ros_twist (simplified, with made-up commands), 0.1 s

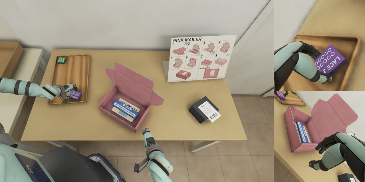R 435 -135 163, 13 16 -98, 63 75 20, 30, tips 12 18 105, 18 61 105, 4 61 105. L 366 404 24, 0 0 -100, -93 -36 0, 50, tips 13 -6 105, 18 -69 105, 3 -69 105. Base. Camera 273 -190 897, 39 31 -87, 67 -74 4

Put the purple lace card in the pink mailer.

right_twist: {linear: {x: 0.000, y: 0.000, z: 0.000}, angular: {x: 0.00, y: 0.00, z: 0.00}}
right_gripper: {position: 0.030}
right_thumb: {thumb_x: 0.000, thumb_y: 0.000, thumb_z: 0.000}
right_index: {index_x: 0.000, index_y: 0.000, index_z: 0.000}
right_middle: {middle_x: 0.000, middle_y: 0.000, middle_z: 0.000}
left_twist: {linear: {x: -0.001, y: 0.002, z: 0.099}, angular: {x: 0.00, y: 0.00, z: 0.00}}
left_gripper: {position: 0.035}
left_thumb: {thumb_x: 0.000, thumb_y: 0.000, thumb_z: 0.000}
left_index: {index_x: 0.000, index_y: 0.000, index_z: 0.000}
left_middle: {middle_x: 0.000, middle_y: 0.000, middle_z: 0.000}
cmd_vel: {linear: {x: 0.000, y: 0.000}, angular: {z: 0.00}}
